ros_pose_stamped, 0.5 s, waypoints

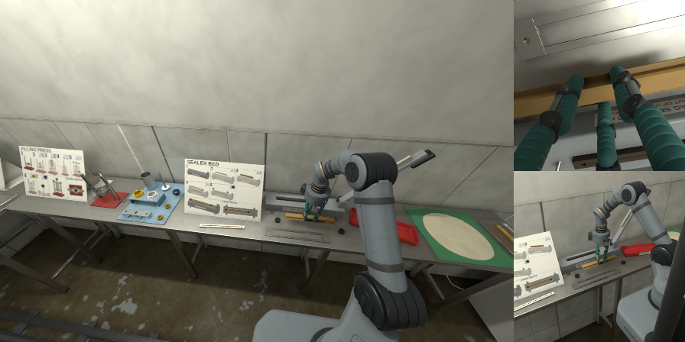R 568 -11 71, 0 0 -100, -50 86 0, 36. Camera 24 179 776, 77 10 -63, 13 -99 0
pose: {position: {x: 0.5680, y: -0.0107, z: 0.0712}, orientation: {x: -0.261, y: 0.965, z: 0.001, w: 0.001}}
gripper: {position: 0.0359}

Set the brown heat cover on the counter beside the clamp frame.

pose: {position: {x: 0.5651, y: -0.0124, z: 0.0196}, orientation: {x: -0.261, y: 0.965, z: 0.001, w: -0.001}}
gripper: {position: 0.0311}
